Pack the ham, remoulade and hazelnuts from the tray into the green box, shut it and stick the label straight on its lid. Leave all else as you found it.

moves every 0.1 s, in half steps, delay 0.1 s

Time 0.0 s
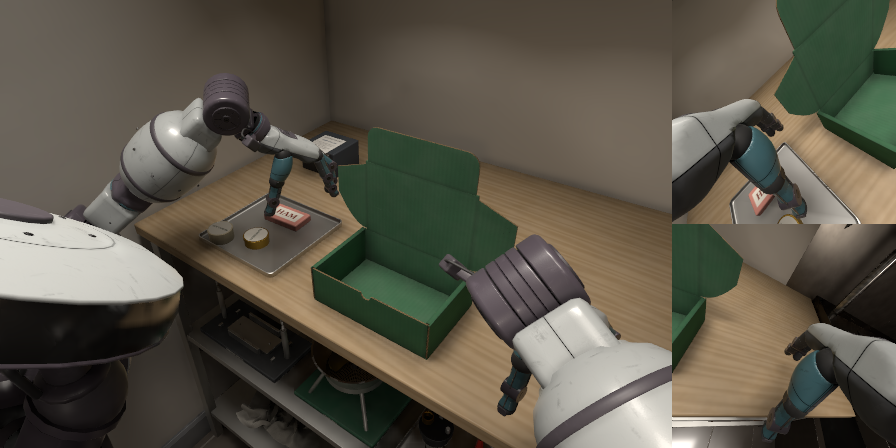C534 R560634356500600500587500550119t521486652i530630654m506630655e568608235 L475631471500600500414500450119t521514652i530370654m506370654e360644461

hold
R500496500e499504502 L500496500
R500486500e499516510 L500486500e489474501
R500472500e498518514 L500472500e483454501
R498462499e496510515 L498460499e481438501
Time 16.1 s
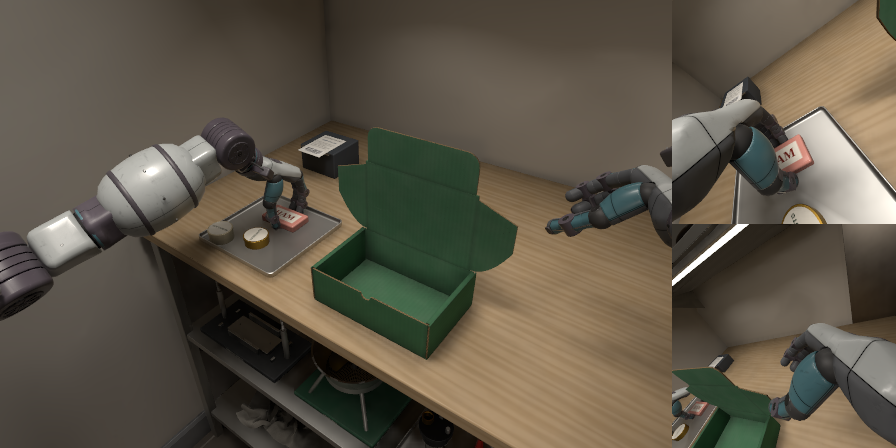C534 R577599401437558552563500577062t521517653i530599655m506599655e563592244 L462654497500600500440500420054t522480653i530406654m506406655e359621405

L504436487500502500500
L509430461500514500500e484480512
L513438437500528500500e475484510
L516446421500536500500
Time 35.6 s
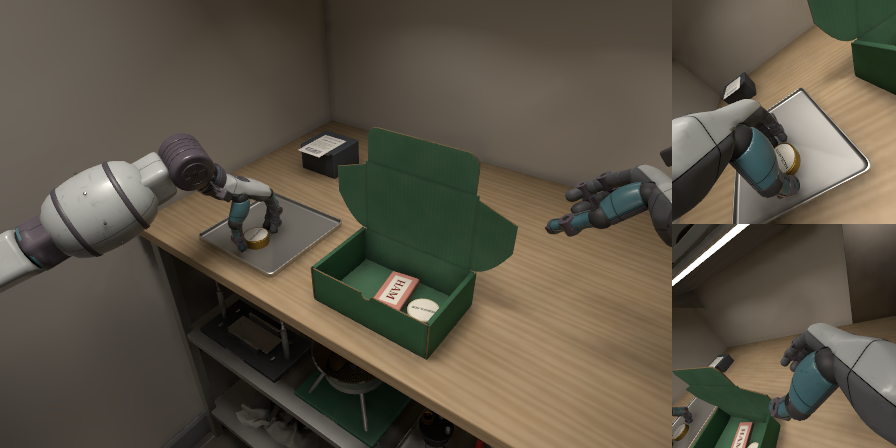C534 R577599401437558552563500577062t521517653i530599655m506599655e563592244 L448655477500600500436500423063t522485653i530401655m505401655e335625398

Lt500496500i500505500m500506500
Lt500496500i500505500m500506500
Lt500496500i500505500m500506500
Lt500501500i500505500m500501500
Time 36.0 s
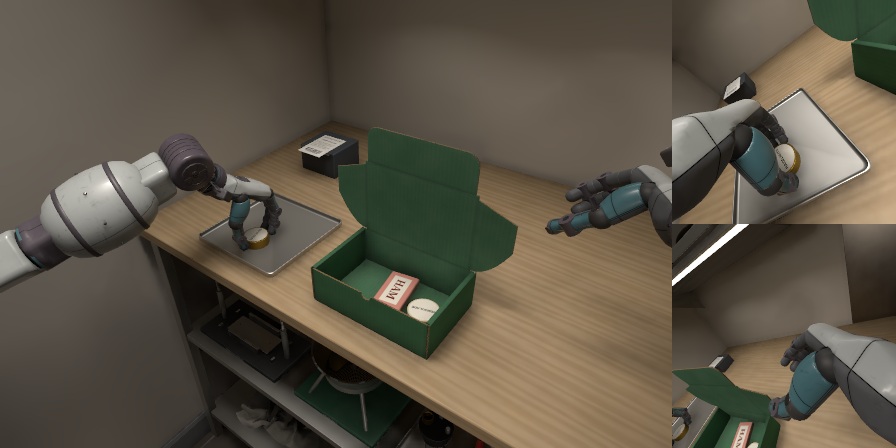C534 R577599401437558552563500577062t521517653i530599655m506599655e563592244 L448655477500600500436500423053t522481653i530407655m505407655e335625398

Lt500498500i500501500m500501499
Lt500494500i500501500m500502499
Lt500489499i500503499m500503499
Li500505499
Lt500489499i500506499m501505499
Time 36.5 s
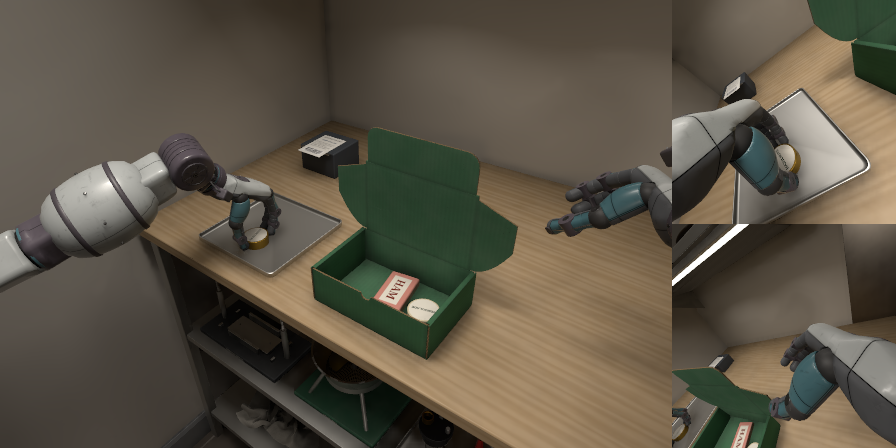C534 R577599401437558552563500577062t521517653i530599655m506599655e563592244 L448655477500600500436500423051t521480653i530409654m505408655e335625398

hold
hold
L500490500t501490499m500505499
L501476498
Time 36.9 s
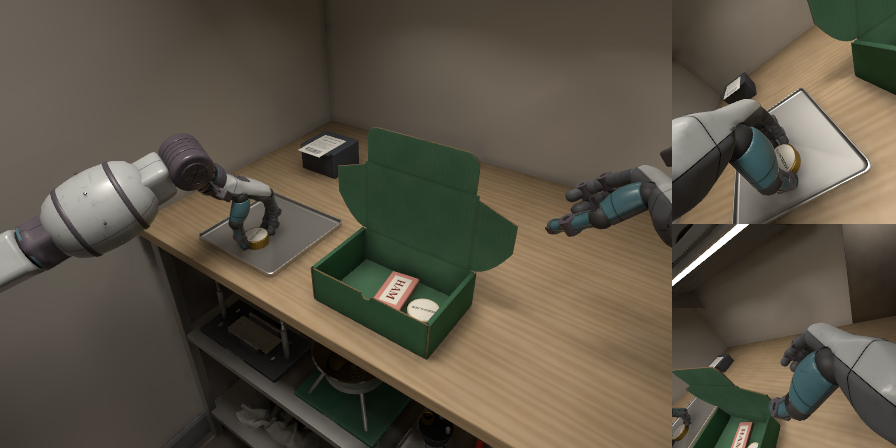C534 R577599401437558552563500577062t521517653i530599655m506599655e563592244 L448655477500600500436500423051t521480653i530409654m506408655e335625398

L503454497
L511438491
L533434470
L556442449
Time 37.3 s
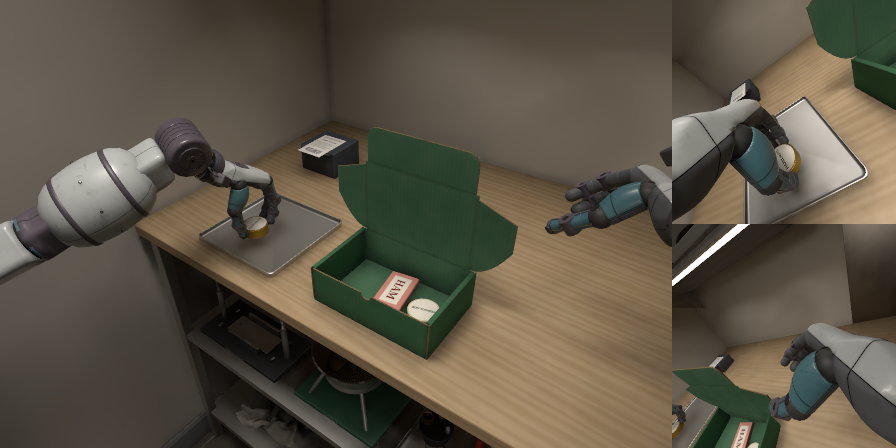C534 R577599401437558552563500577062t521517653i530599655m506599655e563592244 L450644475500600501437501423051t522480653i530409654m506409655e337622401

L573452431
L579458426
L578462420
L577466418
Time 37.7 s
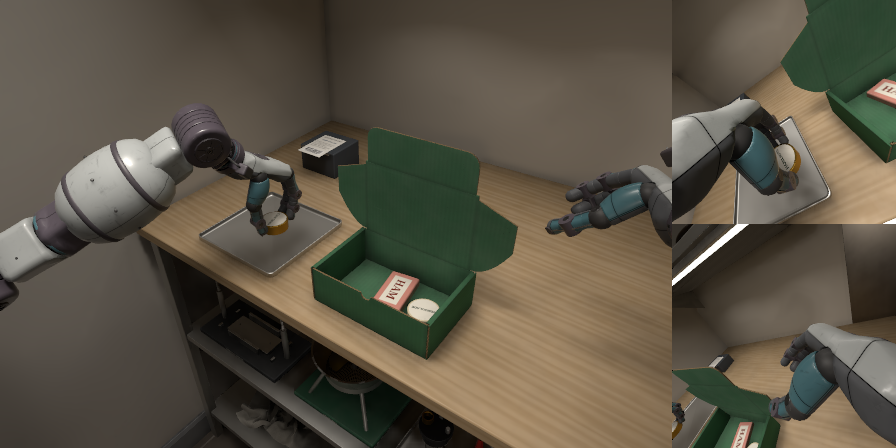C534 R577600401437558552563500577062t521517653i530599655m506599655e563592244 L465635460500600501436500423051t522480653i530409654m506409655e348624402

L575470415e565506504
L578476414e568506502
L583478419
L589484427
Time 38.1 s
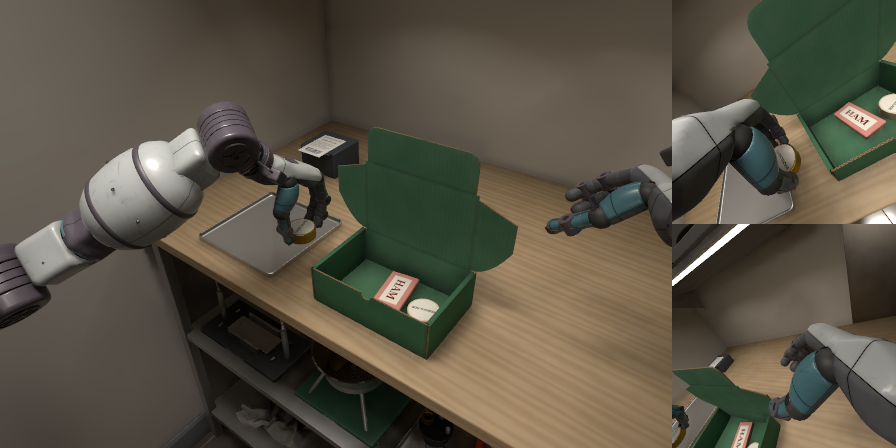C534 R577599401437558552563500577062t521517653i530599655m506599655e563592244 L481630443500600501437501423051t522480653i530409654m506409655e362626402

L599496449
L602512468
L585542484
L558572493
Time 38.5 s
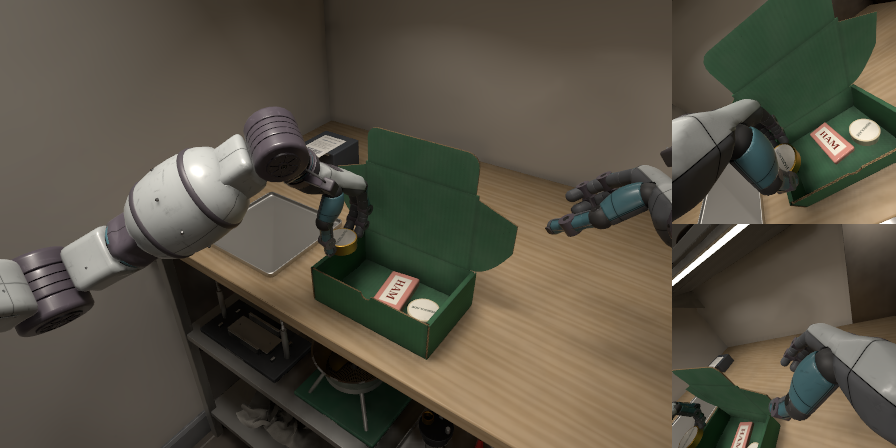C534 R577599401437558552563500577062t521517653i530599655m506599655e563592244 L500632435500600500437500423051t522480653i530409654m506409655e380627400

L527592499
L506590502e483528479
L496580501
L496562501
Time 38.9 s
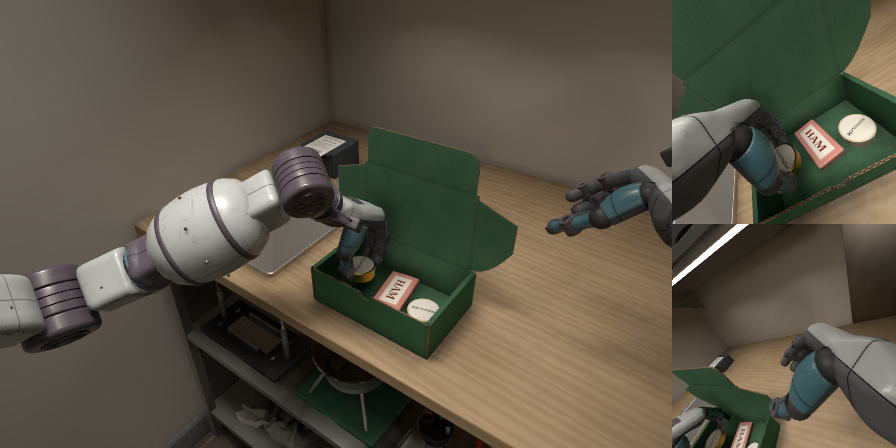C534 R577599401437558552563500577062t521517653i530599655m506599655e563592244 L503649435500600500436500423051t522480653i530409654m506409655e379633396

L500544500
L500526500
hold
hold
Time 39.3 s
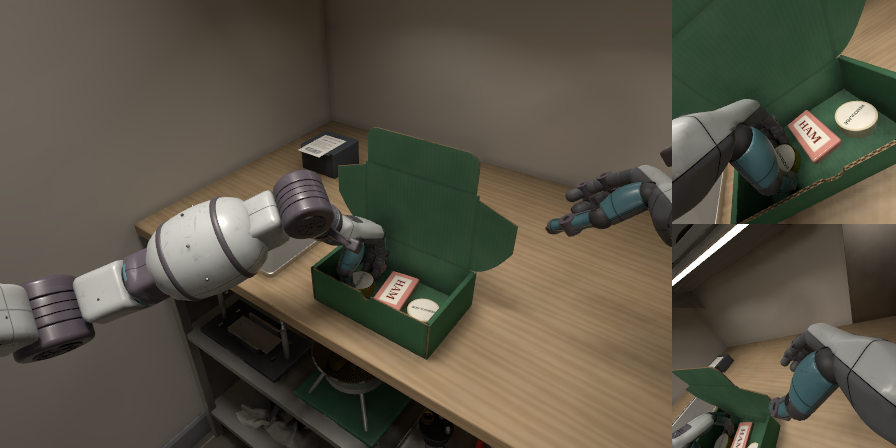C534 R577599401437558552563500577062t521517653i530599655m506599655e563592244 L503656435500600500436500423051t522480653i530409654m506409655e378635394

hold
L500500500
hold
Lt500495500i500503500m500502500
Lt499500500i500501500m500501500
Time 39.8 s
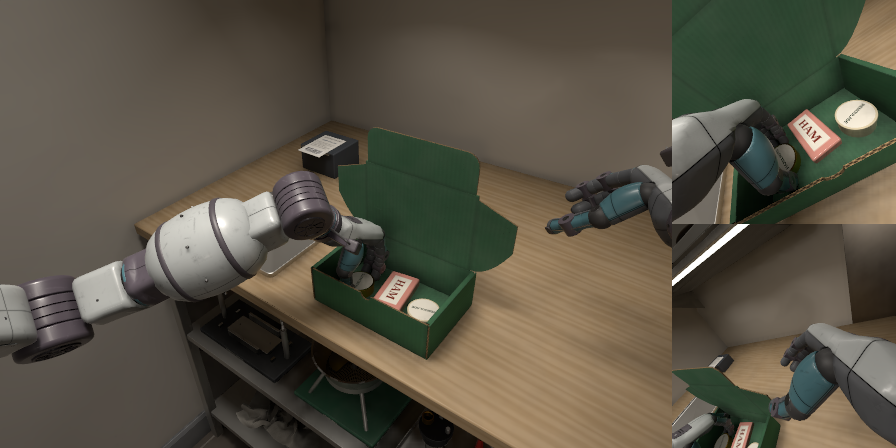C534 R577599401437558552563500577062t521517653i530599655m506599655e563592244 L503656435500600500436500423051t522480653i530409654m506409655e378635394

L500498500t500501500i500499500m500499500
hold
L500492500t500501500i500499500m500499500
L500482500i500498500m500499500
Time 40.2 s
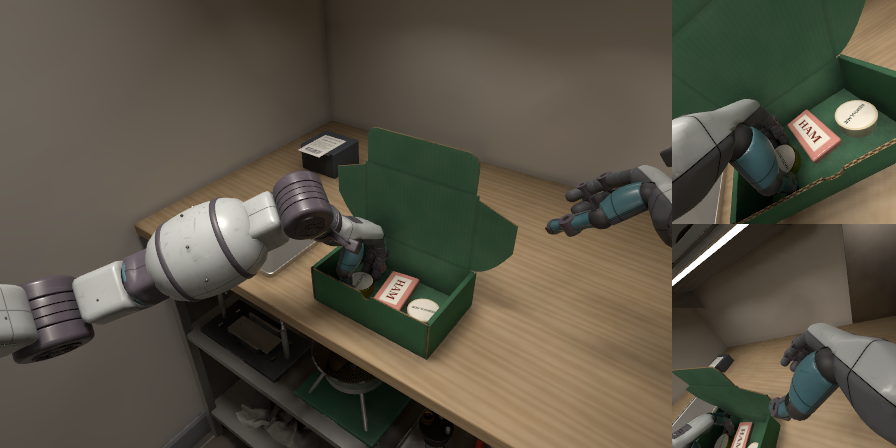C534 R577599401437558552563500577062t521517653i530599655m506599655e563592244 L503655435500600500436500423054t522482654i530408655m505407655e378635394

L499458498t500505500i500495500m500495500
L497434497t500503500i500494500m500494500
L495414496t500501500
L494406498t500499500e515464529
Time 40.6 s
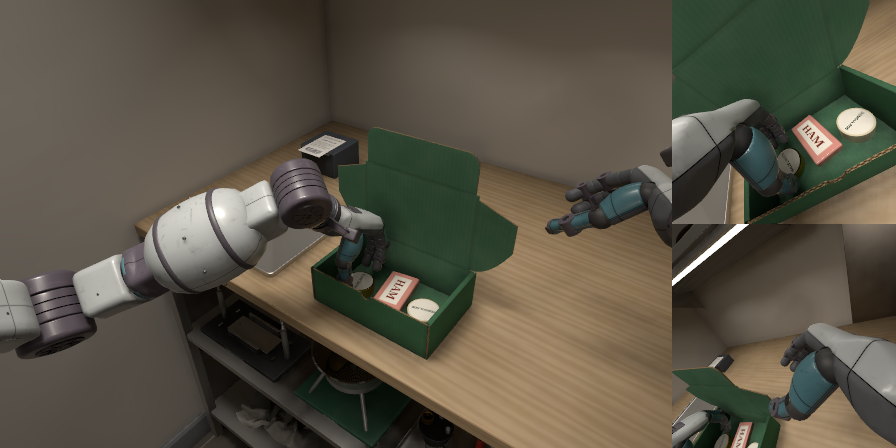C534 R577599401437558552563500577062t521517653i530599655m506599655e563592244 L503646435500600501436501423062t521485654i530402655m505402655e380631397

L484412504495500496500
L469422516487500488500
L453436528481500478500t500499500
L442444538478500473500
